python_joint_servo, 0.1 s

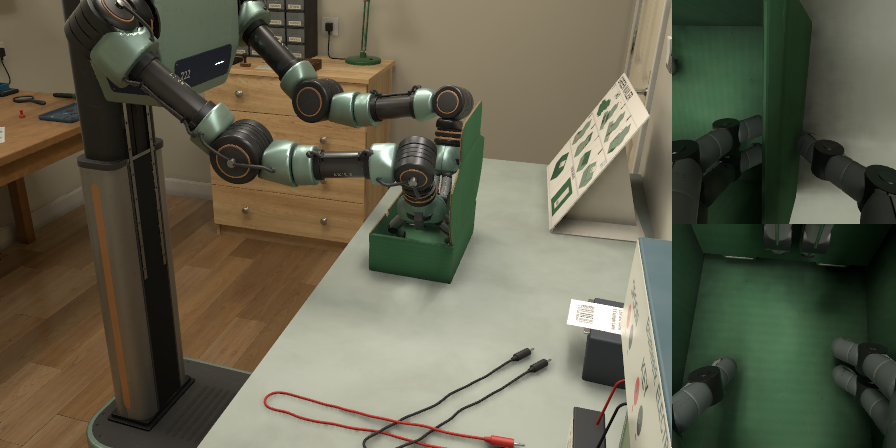R joints 43 -8 54 24 -93 0, 623 -41 22, 1 51 -86, 99 10 7, 70, tips 0 -44 145, 12 42 146, -12 44 147. L joints 45 -11 56 7 -99 -81, 625 74 34, 0 -26 -97, 0 97 -26, 20, tips 0 17 144, 12 -21 146, -12 -20 146. Torso joints 732. Base. Camera 873 -1244 601, -31 86 -41, 94 34 0
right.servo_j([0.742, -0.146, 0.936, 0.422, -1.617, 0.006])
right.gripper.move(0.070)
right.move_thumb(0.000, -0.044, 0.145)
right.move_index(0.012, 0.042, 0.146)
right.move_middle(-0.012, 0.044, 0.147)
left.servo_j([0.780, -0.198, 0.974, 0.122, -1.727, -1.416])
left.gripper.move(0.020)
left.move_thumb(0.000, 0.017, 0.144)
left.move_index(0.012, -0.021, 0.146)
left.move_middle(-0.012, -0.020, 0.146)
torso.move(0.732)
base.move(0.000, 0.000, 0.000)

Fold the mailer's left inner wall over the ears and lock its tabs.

right.servo_j([0.734, -0.142, 0.913, 0.418, -1.591, -0.011])
right.gripper.move(0.073)
right.move_thumb(0.000, -0.045, 0.146)
right.move_index(0.012, 0.043, 0.146)
right.move_middle(-0.012, 0.046, 0.147)
left.servo_j([0.788, -0.192, 0.955, 0.128, -1.720, -1.417])
left.gripper.move(0.004)
left.move_thumb(0.000, 0.008, 0.141)
left.move_index(0.012, -0.011, 0.143)
left.move_middle(-0.012, -0.009, 0.143)
torso.move(0.731)
